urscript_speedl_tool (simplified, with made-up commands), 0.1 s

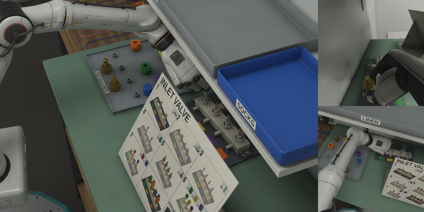R 151 1027 1225, 63 76 16, 27 -2 -96, 16, tips 21 40 177, 22 92 178, 10 64 89, -14 61 80, -31 59 73. Base. Camera 1130, -2 68 74, 100 3 0

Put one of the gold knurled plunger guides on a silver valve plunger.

speedl(in_tool([0.074, 0.219, 0.053, -0.52, 0.15, 0.49]), a=5)
rq_move(253)
set_thumb([0.000, 0.000, 0.000])
set_index([0.000, 0.000, 0.000])
set_middle([0.000, 0.000, 0.000])
set_ring([0.000, 0.000, 0.000])
set_little([0.000, 0.000, 0.000])
set_base([0.000, 0.000, 0.00])
